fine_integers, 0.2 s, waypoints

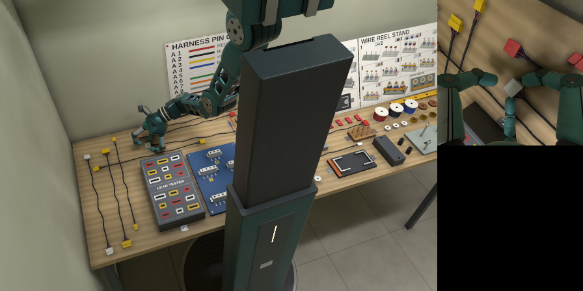R 401 256 787, 1 45 -89, -1 -89 -45, 43, tips 0 -30 137, 26 15 137, -26 15 137. Base. Camera -635 385 1924, 61 -26 -75, -37 -93 2
40067,25555,78741,-26753,136,-92,4305,0,-3022,13651,2562,1479,13673,-2569,1483,13672,0,0,0

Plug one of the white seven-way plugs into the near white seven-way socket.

40125,25623,78765,-26750,133,-99,3048,0,-2422,13651,1762,1079,13673,-1769,1083,13672,-5,0,-4
